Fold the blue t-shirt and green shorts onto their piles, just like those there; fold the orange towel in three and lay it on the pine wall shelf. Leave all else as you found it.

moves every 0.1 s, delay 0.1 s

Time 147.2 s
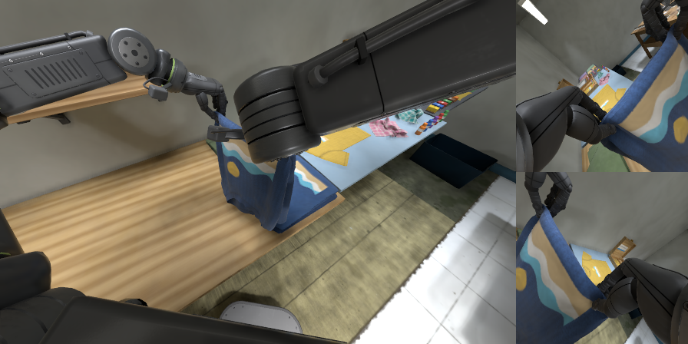C549 R511563318506597521529478593002t510528604i518543606m502542606r489540603l477540592e568495272 L475563351520598510413522456001t518471605i518456606m502459606r489462602l477460592e392533288 E508548

R482506488498510501500e466494498 L496507501499511502500
R483506489498509501500e471499502 L497506501500511502500
R485506489498508501500e473501502 L498505501500510502500
R486505490499508500500e474500499 L499505500499509501500
R488504491499507500500e477499497 L499504500499508501500t498472487
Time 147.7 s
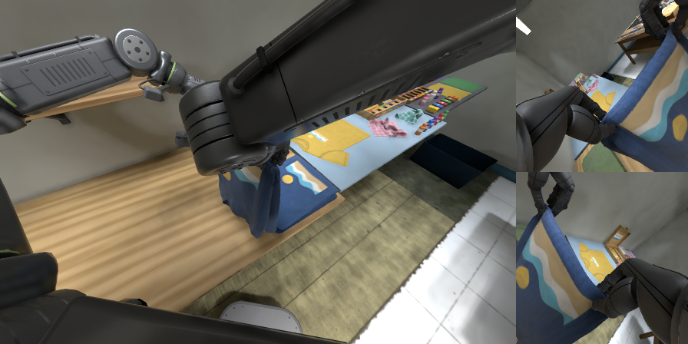C549 R502566313508598517543481588002t510528604i518543606m502542605r489540603l477540592e554492270 L473566352518598506406519472001t518471605i518456606m502459605r489462602l477460592e394536291 E508548

R492503493e484499498
L500501499500503501500
R500500497
hold
hold
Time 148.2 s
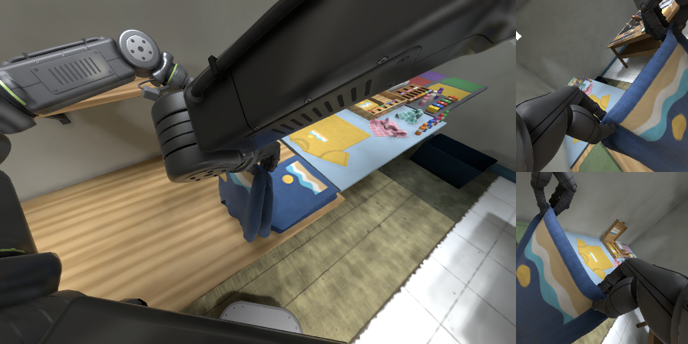C549 R498568311509598515549482585002t510528604i518543606m502542605r489540603l477540592e548492269 L472568353517598504404518479001t518471605i518456606m502459605r489462602l477460592e395537292 E508548

hold
hold
hold
hold
hold
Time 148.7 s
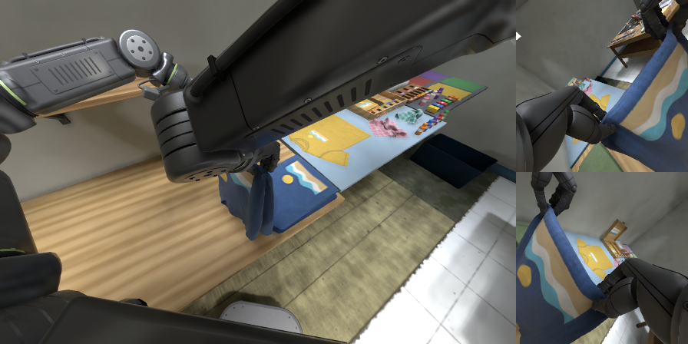C549 R498568311509598515549482586002t510528604i518543606m502542605r489540603l477540592e548491269 L472568353517598504404517479001t518471605i518456606m502459605r489462602l477460592e395537292 E508548

hold
hold
hold
hold
hold
hold
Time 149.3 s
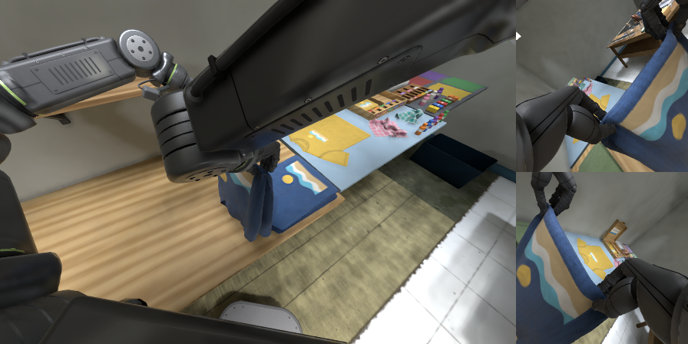C549 R498568311509598515549482586002t510528604i518543606m502542605r489540603l477540592e548491269 L472568353517598504404517479001t518471605i518456606m502459605r489462602l477460592e395537292 E508548

hold
hold
R504504500 L503504500
R506509502499500501500e505506509 L506509502500500501500
R509513503e507509513 L509513504
R511515505 L510515505
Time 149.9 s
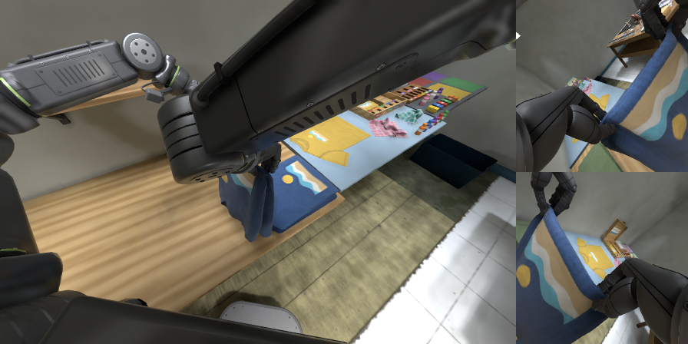C549 R499569311509599515549483586002t510528604i518543606m502542605r489540603l477540592e548492270 L473569353517599504404517479001t518471605i518456606m502459605r489462602l477460592e395537293 E508548

R513517505499501501500 L512516506500500501500
R513517506 L512516506500500502500
R514517506499500501500e503504505 L513516506
R515517507499500501500e503503503 L515517507
R517517508e502501500 L516516508500500501500
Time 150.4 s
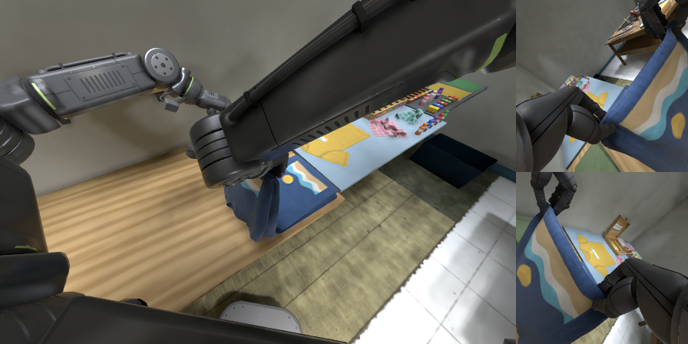C549 R504577314508599513549485586002t510528604i518543606m502542605r489540603l477540592e551495274 L477577356515599503403515479001t518471605i518456606m502459605r489462602l477460592e399539296 E508548

R518516508499500501500e504502502 L518515509500500502500
R520515510499501501500 L519514510
R522514511 L521513511
R523513512499501500500 L523513512500500501500
R524512513499501500500 L524512513
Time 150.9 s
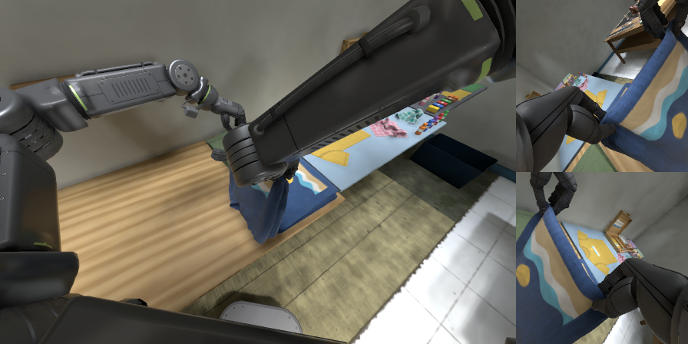C549 R511583319506599512550487586002t510528604i518543606m502542605r489540603l477540592e553496275 L485583361513599503403513479001t518471605i518456606m502459605r489462602l477460592e405540302 E508548

R525512513498502501500 L524511514500499502500
R526512514 L525511514e529501516
R526512513 L525511514
R526512513499501500500e521512510 L524512513500500501500
R525513512499501501500e524517512 L523513513500500501500
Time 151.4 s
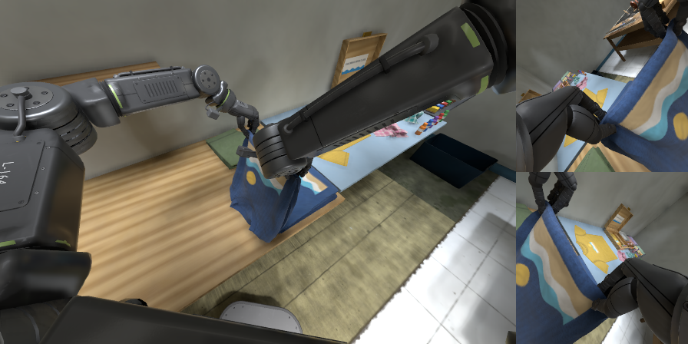C549 R520588324506599510552489585002t510528604i518543606m502542605r489540603l477540592e560499278 L494588366511599502403511479001t518471605i518456606m502459605r489462602l477460592e416541308 E508548

R524514512499502501500e524518513 L522513512
R523515512e520517511 L521514512501500502500
R522515511499502500500e520518511 L521513511
R520515511 L519514511
R519514510 L518514510500500501500
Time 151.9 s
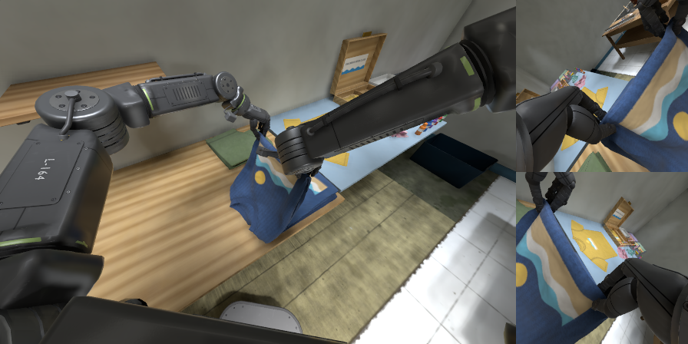C549 R530594330505600508553491584002t510528604i518543606m502542605r489540603l477540592e568505282 L503595372509600502403509479001t518471605i518456606m502459605r489462602l477460592e427544313 E508548

R518514509499501501500e517518508 L517513510
R517514509e517517507 L516513509500500501500
R516513508499501501500 L515512508
R516512507 L514512507500500501500
R514512506500501500500 L513510506
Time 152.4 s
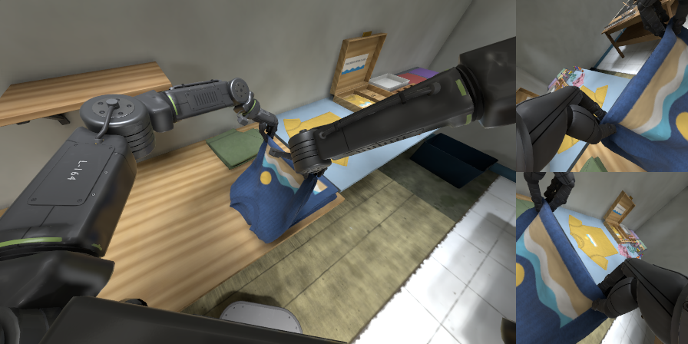C549 R536600335504600506555492583002t510528604i518543606m502542605r489540603l477540592e575511285 L510600377508600501403508479001t518471605i518456606m502459605r489462602l477460592e437549316 E508548

R512510505500501500500 L511509505
R508507503 L507506503
R505504501
hold
hold
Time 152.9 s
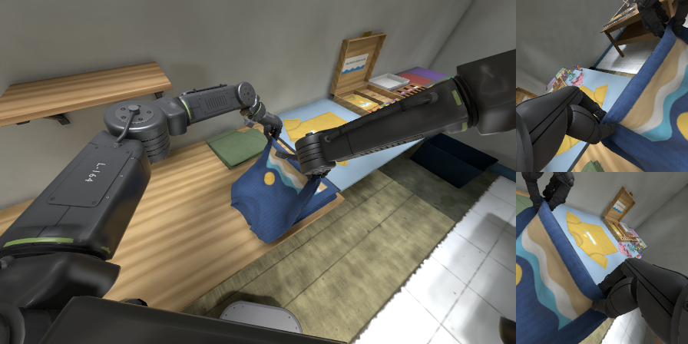C549 R540604337504600506555493583002t510528604i518543606m502542605r489540603l477540592e577514286 L514604379507600501402507479001t518471605i518456606m502459605r489462602l477460592e443552317 E508548

hold
hold
L500499499
hold
hold
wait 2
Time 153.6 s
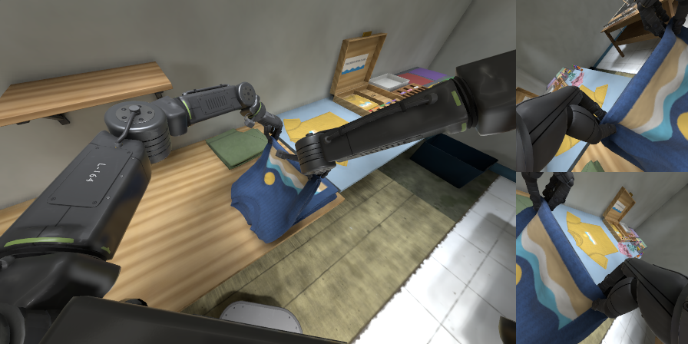C549 R540604337504600506555493583002t510528604i518543606m502542605r489540603l477540592e578515286 L514604379507600501403507479001t518471605i518456606m502459605r489462602l477460592e444552317 E508548

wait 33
R499499498
R498499498 L498499498 B501499500
R497499497 L496499497 B502497500
R496499496 L495499496 B503496500
R495500495 L494499495 B504495500
R494499494 L492498494 B505495499
R492499493 L490498493 B506494500
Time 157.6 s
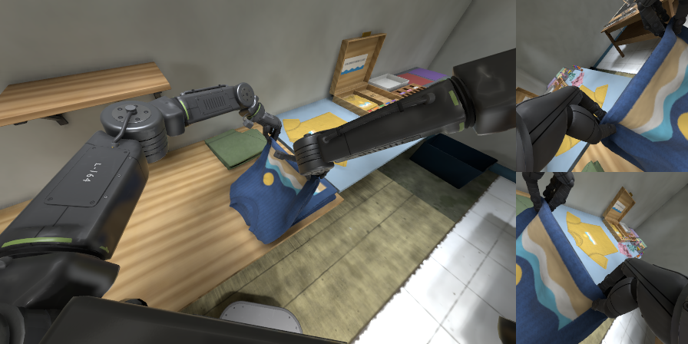C549 R539604336504600506555493583002t510528604i518543606m502542605r489540603l477540592e577514286 L513604378507600501403508479001t518471605i518456606m502459605r489462602l477460592e442552317 E508548

R490499492 L489499492500500501500 B506493500
R489500491 L488499491 B507492500
R488500490 L488499491 B508491500
R488500490 L486498490 B508490500
R487499490 L485499490 B509489500
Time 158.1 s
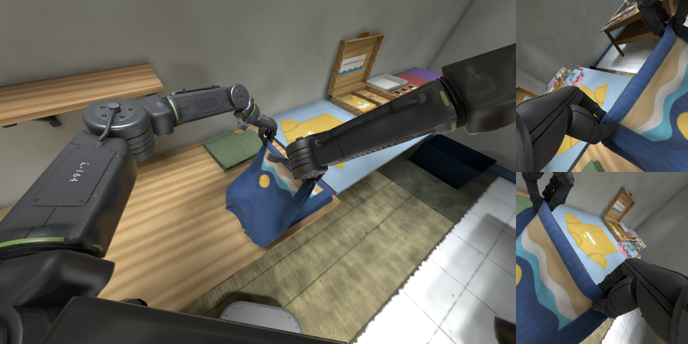C549 R535604334504600506555492583002t510528604i518543606m502542605r489540603l477540592e574514287 L509604376507600501403507479001t518471605i518456606m502459605r489462602l477460592e436551316 E508548

R485499489 L484498489e483494496 B509489499
R484499488 L483499488 B510488500
R484500488e485498503 L483499488 B510488500
R483499487 L482498487 B511488500
R483499488 L482499488 B511487499
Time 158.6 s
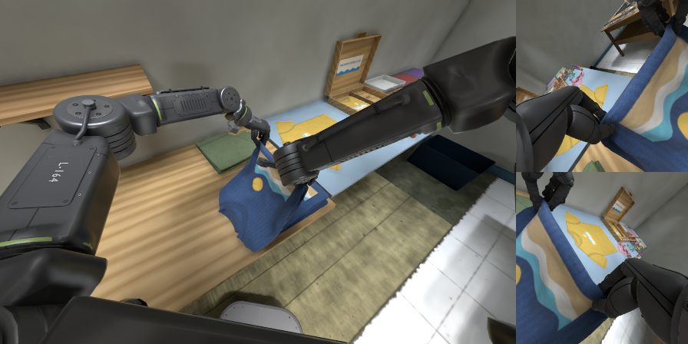C549 R529604330504600506556492583002t510528604i518543606m502542605r489540603l477540592e569514288 L502604372507600501403507479001t518471605i518456606m502459605r489462602l477460592e427548314 E508548

R482499487 L481499488 B511487500
R483500487 L482499487 B511487500
R482500487 L482498486 B511487500
R482500487 L481498486 B511487500
R483499487 L481499487 B511487500
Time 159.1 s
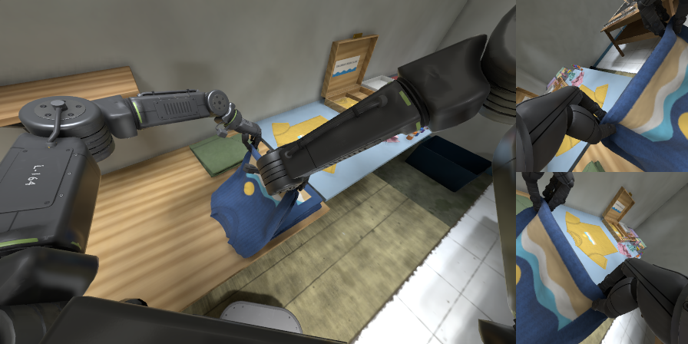C549 R521604325504600506555492583002t510528604i518543606m502542605r489540603l477540592e563513290 L495604367507600501403507479001t518471605i518456606m502459605r489462602l477460592e418547311 E508548

R483499487 L482499487 B511487500
R483499487 L482499487 B511487500
R484499487 L483499488 B510488500
R485499488e484500500 L483499488 B510488499
R485499488e485500500 L484498488e486497491 B510489499
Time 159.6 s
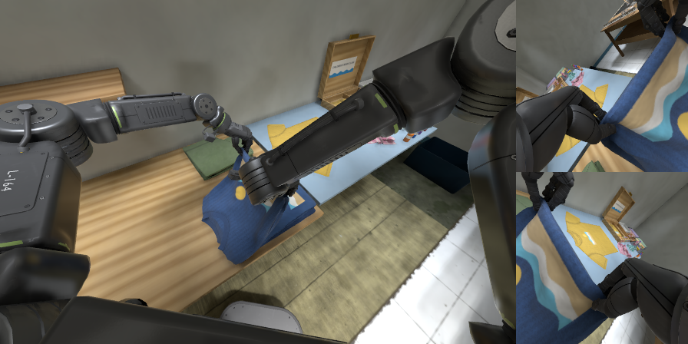C549 R513604320504600506555493583002t510528604i518543606m502542605r489540603l477540592e556514291 L487604362507600501403507479001t518471605i518456606m502459605r489462602l477460592e410547306 E508548

R486499489e486500500 L485498489 B509490500
R487500490e488501501 L486499490 B508490500
R487500490 L487499490 B508491500
R489499490 L489499490 B507492500
R491499492 L490499492 B506493500
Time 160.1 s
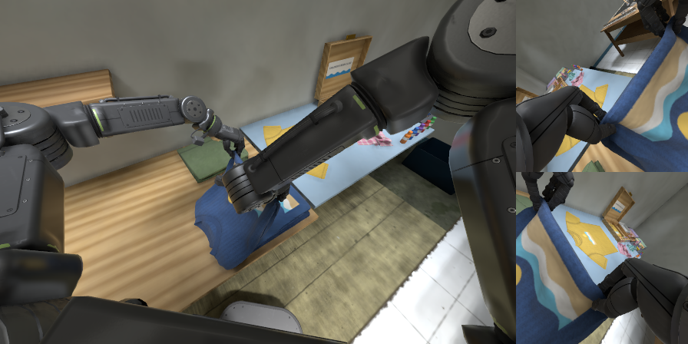C549 R507604316504600506555493583002t510528604i518543606m502542605r489540603l477540592e550514291 L481604358507600501403507479001t518471605i518456606m502459605r489462602l477460592e404546303 E508548

R491499493 L490499493 B506493500
R493499493 L492498493 B505494500
R495500494 L494498494 B504495500
R496500495 L495499495 B503496500
R497499496 L496499496
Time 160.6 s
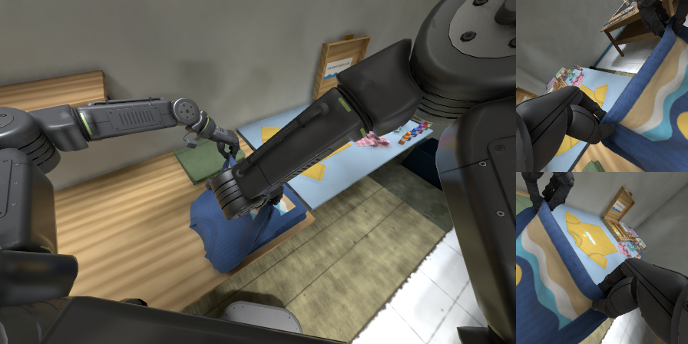C549 R503604314504600506555493583002t510528604i518543606m502542605r489540603l477540592e547514291 L477604356507600501403507479001t518471605i518456606m502459605r489462602l477460592e401546300 E508548

R498499497 L497499497 B501499500
hold
hold
hold
hold
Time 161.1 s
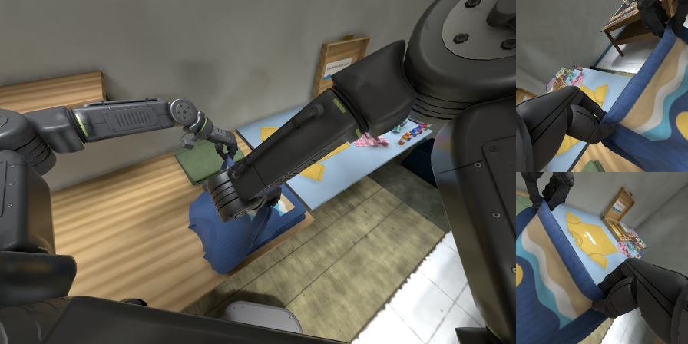C549 R502604313504600506555493583002t510528604i518543606m502542605r489540603l477540592e546514291 L476604355507600501403507479001t518471605i518456606m502459605r489462602l477460592e400546299 E508548

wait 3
R505503501 L505503501
R509507503e509509506 L509506503
R512510505499501501500e513513509 L512510505500500501500
R515512506e516515510 L514511506
R516513507e516515509 L515513507
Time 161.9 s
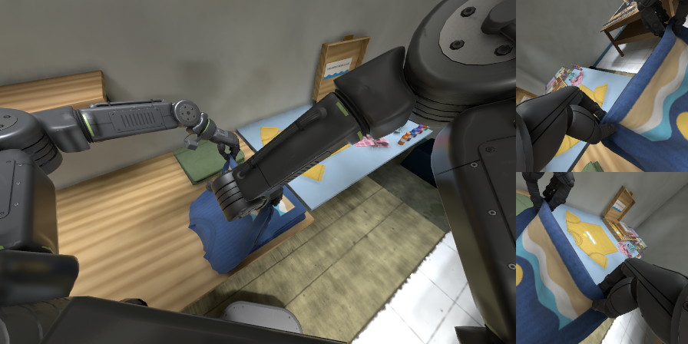C549 R504605314504600506556493583002t510528604i518543606m502542605r489540603l477540592e548516292 L478606356507600501402507479001t518471605i518456606m502459605r489462602l477460592e402547301 E508548

R516514507e515515508 L515514507500500501500
R517516508499501501500e514512506 L516515507
R518517508e510508504 L517515508500500501500
R519518509499502501500e509507503 L518517509
R519518509 L518517509500500502500
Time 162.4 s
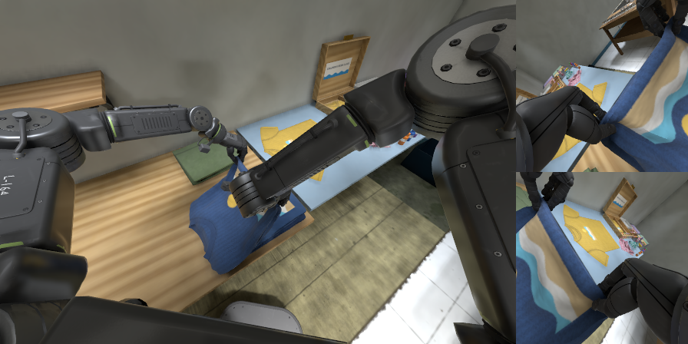C549 R510612318503600504557495582002t510528604i518543606m502542605r489540603l477540592e554521295 L484612360505600501402505479001t518471605i518456606m502459605r489462602l477460592e408550306 E508548

R520519510 L519519509
R520520510499501501500 L519519510
R521520510 L519520510501500501500
R521521510 L519520510501500501500
R521521510499500501500 L519520510501500502500
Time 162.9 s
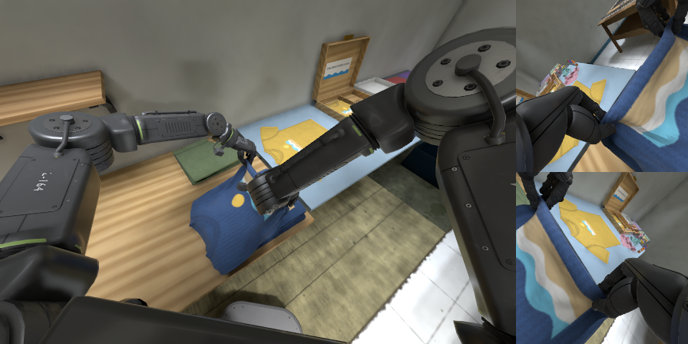C549 R517620322502600503558497581002t510528604i518543606m502542605r489540603l477540592e558526297 L491620364503600500402503479001t518471605i518456606m502459605r489462602l477460592e417554311 E508548

R520522510 L519521510
R520522510499500501500 L519521510500499502500
R520522510e520525505 L519521510
R519521510499500501500e526529504 L518521510
R518522509e527532503 L517520509500500501500
